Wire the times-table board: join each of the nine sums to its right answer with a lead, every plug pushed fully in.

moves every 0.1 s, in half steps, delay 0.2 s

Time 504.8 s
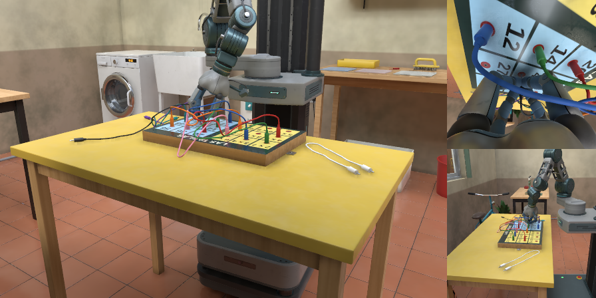C518 R481568563457590508424469443009t500488654i511500654m500516656r483500657e507449594

R504504500497500490500
R504502500497500478500
R506500500494500468500
R506498500491500462500
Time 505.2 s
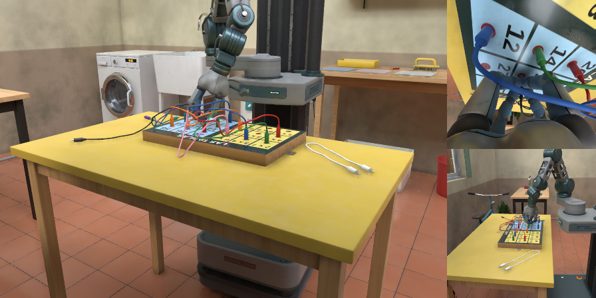C518 R481569563464593507422474444008t500489654i510500654m500516656r483500657e504448596

R502496500491500460500
R500496500491500460500
R498498500494500470500
R498500498497500480500
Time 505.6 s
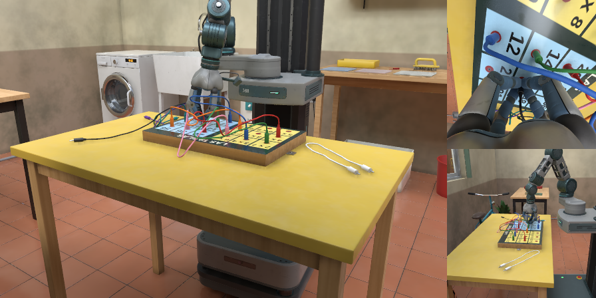C518 R483568563487599502417491444007t500489654i510500653m500515656r484500657e497445602

R500502498497500488500
hold
R502502500
R502502500
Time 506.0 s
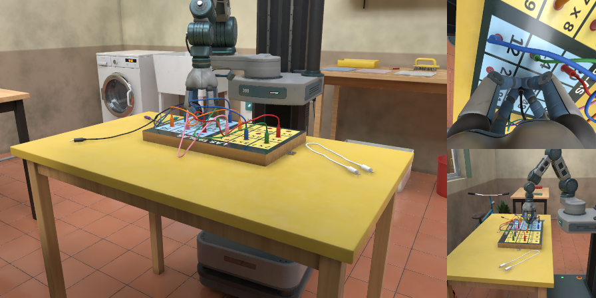C518 R483568563500600500417500445007t500489654i510500654m500515656r484500657e492446605

hold
hold
Ri490500494
hold
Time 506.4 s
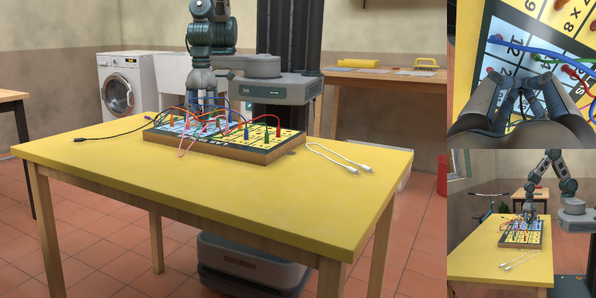C518 R483569563500600500417500445007t500489654i510500654m500515656r484500657e492446605

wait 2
Rt500511493i480500487m500476485r527500483
R500500500t500519487i469500476m500465473r538500471
R500502500t500519487i469500475
R500504500m500464472r539500470
R502508500
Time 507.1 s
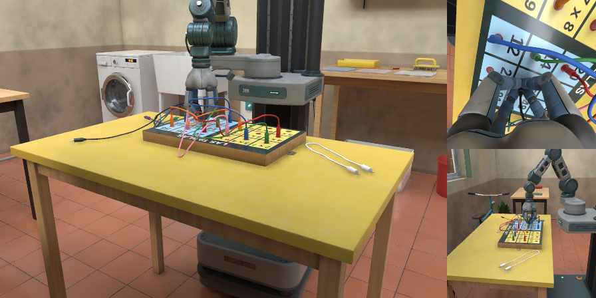C518 R482569563500600500417500445005t500490653i509500653m500514655r485500657e492446605

R502514500r539500469
R502518500
R502520500
R502524500
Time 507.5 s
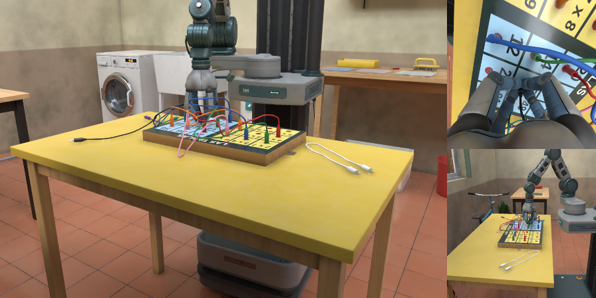C518 R482570563500600499417500445004t500491653i508500653m500514655r485500656e491446604

R502526500
R500524502
R500528500
hold
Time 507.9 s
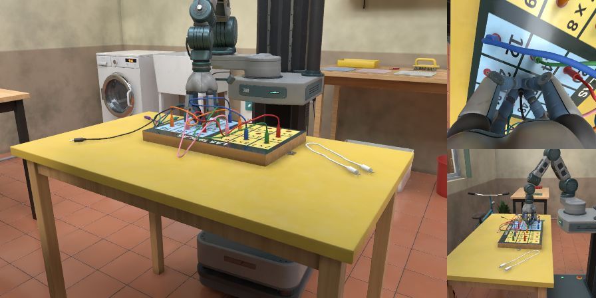C518 R483571563500600499417499445004t500491652i508500653m500514655r485500656e491447603

R500528502
R500522502r538500471
R500514502
R500508502
R500502502
